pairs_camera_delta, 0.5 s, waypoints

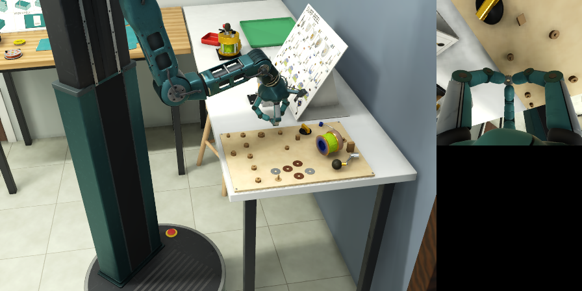R 177 -79 1553, 3 82 58, -77 39 -51, 16, tips 0 -17 136, 13 7 136, -15 9 137. Base. Camera 883, -3 -82 -57

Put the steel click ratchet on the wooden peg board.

position x=+0 y=+31 z=+19 rotation rx=+0.1 ry=+1.5 rz=+1.1 grip=-15 thumb thumb_x=+0 thumb_y=+4 thumb_z=-2 index index_x=-6 index_y=-3 index_z=-4 middle middle_x=+7 middle_y=-3 middle_z=-5
